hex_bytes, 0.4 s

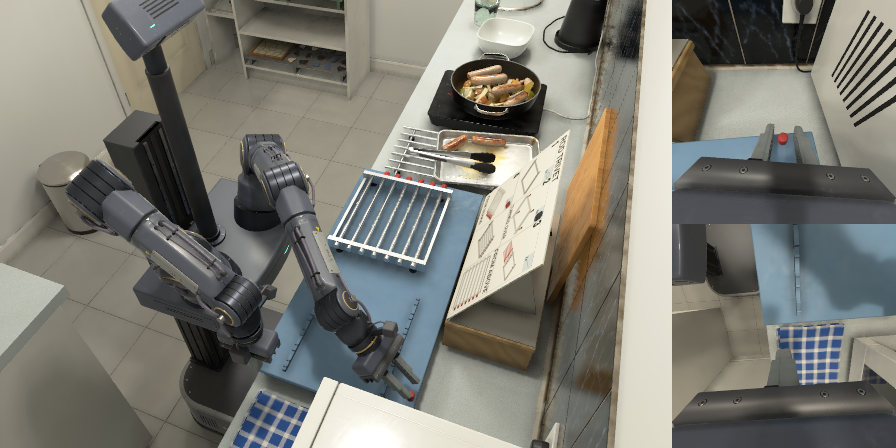R -211 1016 571, 0 100 0, 93 0 -37, 0. L 101 1056 536, 64 66 -40, -53 0 -85, 27. Base. Camera 1164, -3 73 69, 100 5 0

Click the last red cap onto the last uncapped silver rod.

800800800800800800FFF78F7FD866800800800C0A800800800
